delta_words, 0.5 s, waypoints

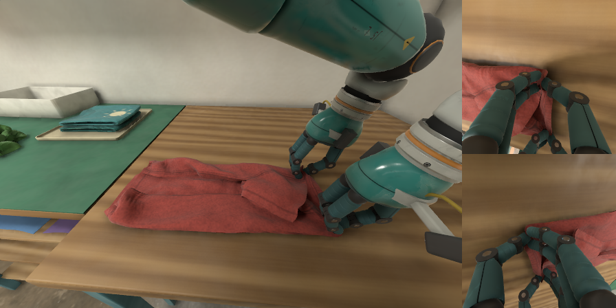R 161 235 142, -21 97 15, -97 -22 4, 0, tips 0 -22 143, 12 -11 141, -12 -11 141. L 160 234 264, -21 97 12, 97 22 -4, 0, tips 0 11 146, 12 -4 147, -12 -5 147. Base. Head 6 36. Camera 255, 0 58 81, 100 0 0

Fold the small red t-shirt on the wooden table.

R left 3 up 8 tipnear 1 tipright 2t500512497i500495498m500496498 L left 2 up 7 tipnear 2 tipright 2 open 1t500471483i500523487m500523487 B500500500
